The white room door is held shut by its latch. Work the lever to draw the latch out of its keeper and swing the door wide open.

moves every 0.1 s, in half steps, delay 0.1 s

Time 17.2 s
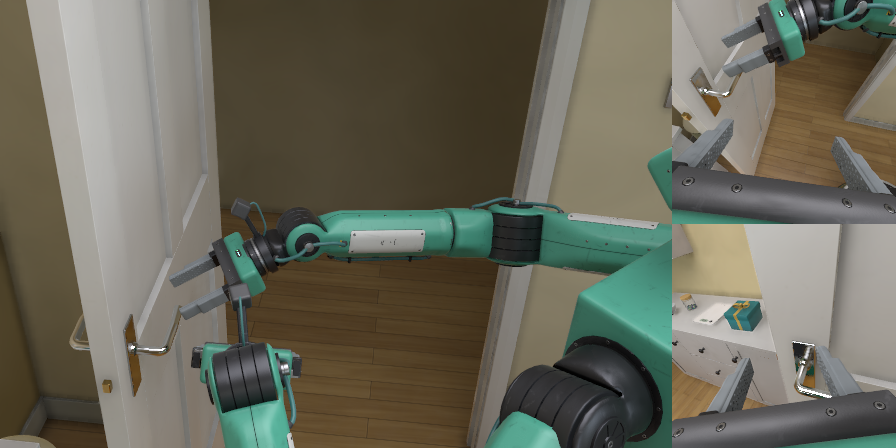C534 R441700494413537468464497593071e580689532 L472693457491560580599510503110e508717346

R517496501
R531496505
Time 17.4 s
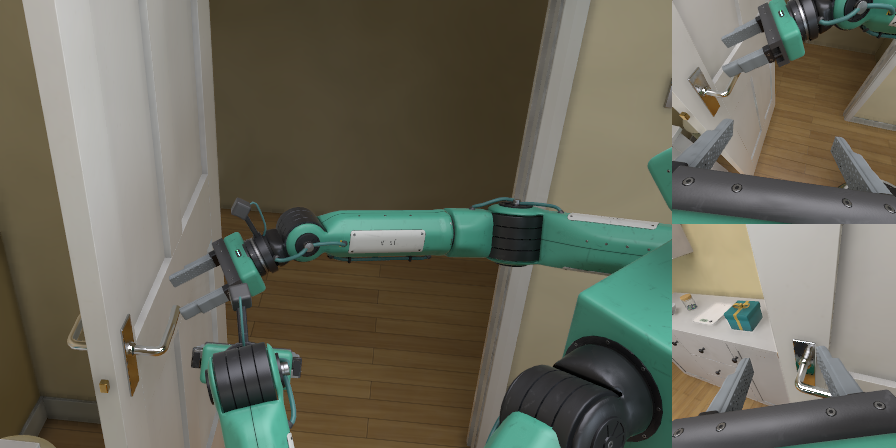C534 R441700494413537468464497593071e580689532 L472693457491560580599510503110e508717346

R550498511
R565498511
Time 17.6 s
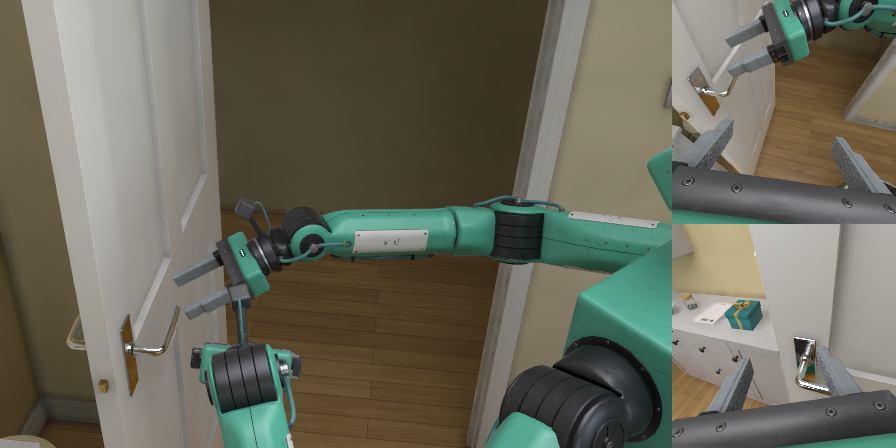C534 R444700494413537468464497593071e582689535 L472693457491560580599510503110e508717346

R581498514
R588496512
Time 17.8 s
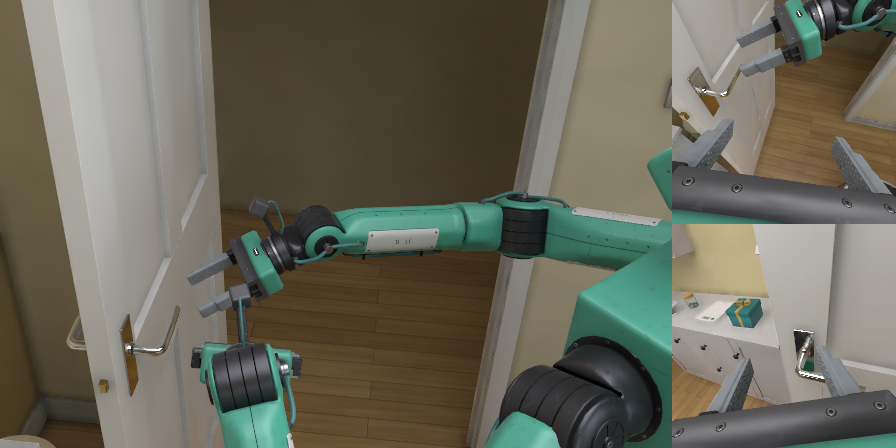C534 R450700496413537468464496593071e587690541 L472693457492560580599510503110e508717346

R584496513e555514559
R574498510e549514548
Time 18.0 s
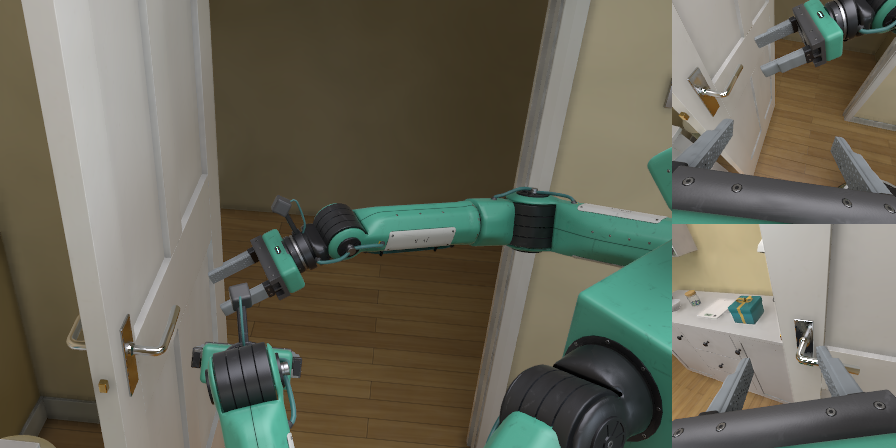C534 R459700497413537468464496593071e593693549 L473693457491560580599510503110e508717346

R556500507e536510533
R538498503
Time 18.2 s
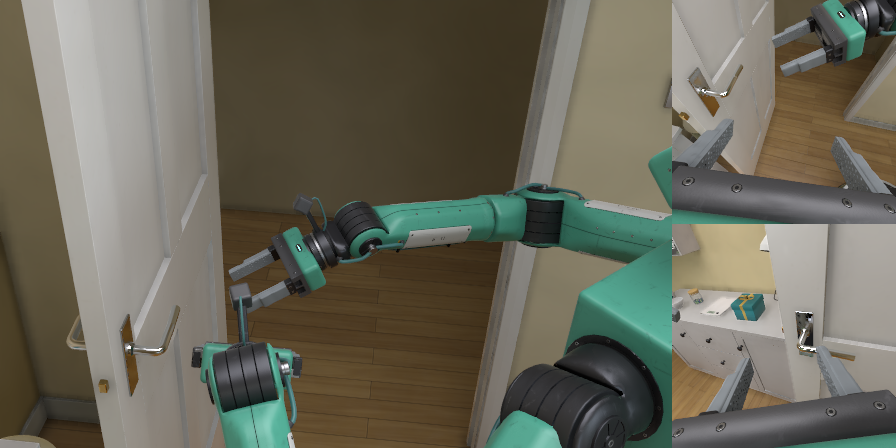C534 R466700499413536468464496593071e598694554 L473693457491560580599511503110e508717346

R519496502
R509498500
